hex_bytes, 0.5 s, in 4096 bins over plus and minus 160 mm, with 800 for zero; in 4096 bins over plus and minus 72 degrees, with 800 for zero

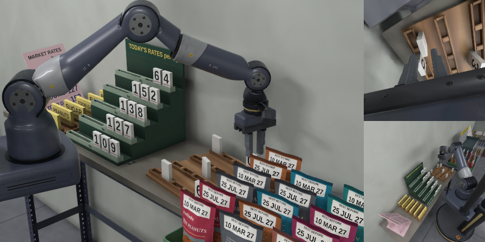R 192 657 1419, 1 100 1, -86 1 -51, 27. Base. Camera 762, -1 37 93, 100 2 0

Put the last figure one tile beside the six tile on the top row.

84A7F38207F68027AAC19800800800
